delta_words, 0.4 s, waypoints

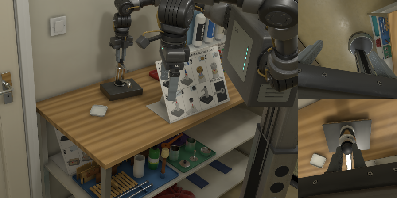R -79 884 1941, 0 100 0, 80 0 60, 22. L 91 519 989, 0 100 0, -12 0 99, 110. Base. Camera 1890, 4 50 87, 100 -8 0

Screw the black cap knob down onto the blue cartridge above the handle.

R right 0 tipaway 0 open 11 L right 0 B500500500
